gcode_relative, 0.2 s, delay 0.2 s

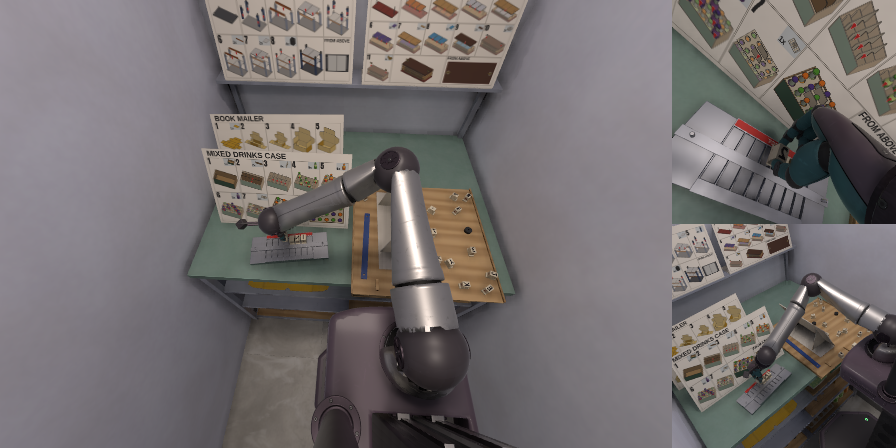R 451 371 67, -13 -2 -99, 99 10 -13, 9, tips 15 30 124, 16 64 125, 6 45 63, -10 43 55, -22 42 51. Base. Head 3 57. Camera 12 159 842, 54 2 -84, 5 -100 0

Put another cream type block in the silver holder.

G91 G1 X0.0 Y0.4 Z-5.0 A0.0 B0.0 C0.0 S0.0
